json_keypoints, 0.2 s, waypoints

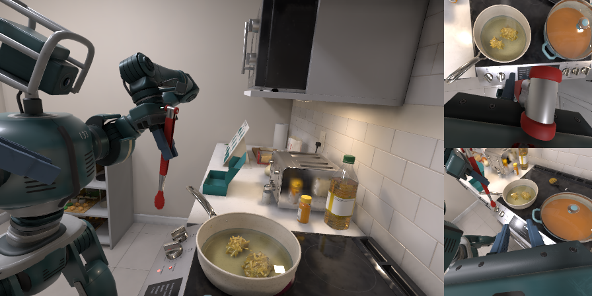R 401 -213 369, 30 73 -61, 93 -37 1, 36. L 392 71 318, 43 1 -90, 4 -100 1, 13. Base. Camera 691 -378 470, -34 91 -24, 93 36 6
{"right": {"points": [365.5, -301.0, 442.7, 375.7, -203.0, 368.9, 427.3, -223.7, 369.4]}, "left": {"points": [340.8, 70.3, 426.4, 392.9, 54.9, 318.1, 391.7, 88.0, 317.9]}, "base": [0.0, 0.0, 0.000]}

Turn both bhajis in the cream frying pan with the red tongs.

{"right": {"points": [365.0, -300.3, 442.7, 375.2, -202.2, 368.9, 426.8, -222.9, 369.4]}, "left": {"points": [341.3, 70.8, 426.3, 393.2, 57.7, 318.0, 392.2, 86.2, 317.8]}, "base": [0.1, -0.3, 0.000]}
